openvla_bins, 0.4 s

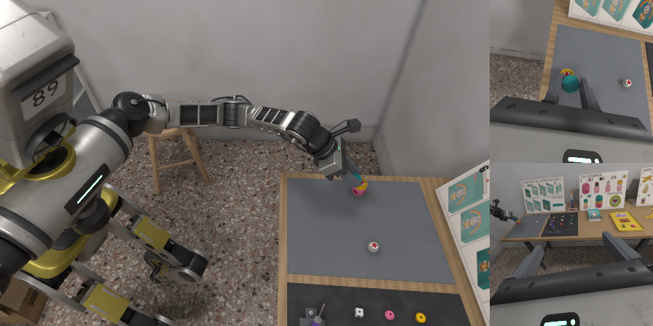R -300 268 328, 97 17 17, 2 65 -76, 110. L 280 34 783, 72 55 43, -18 74 -65, 32. Base. Camera 691, -6 -67 -74

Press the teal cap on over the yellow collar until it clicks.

128 128 128 128 128 128 255 144 128 133 128 128 128 45 128 128 128
